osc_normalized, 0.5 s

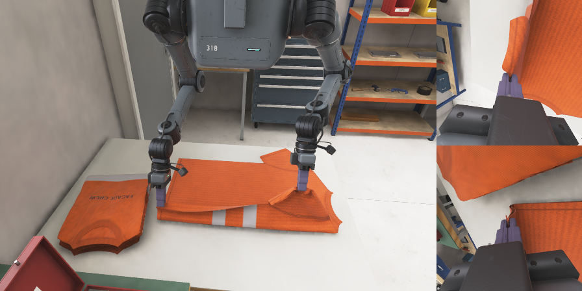R 305 -239 78, 41 1 -91, -91 -3 -41, 4. L 263 259 185, 41 1 -91, -91 -3 -41, 4. Base. Camera 1007 78 869, -80 -12 -58, -14 99 0

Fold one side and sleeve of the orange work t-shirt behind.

[-0.044, 0.002, -0.010, 0.006, -0.054, 0.000, 1.00, -0.109, -0.009, -0.025, 0.001, -0.055, 0.002, 1.00, 0.000, 0.000, 0.000]
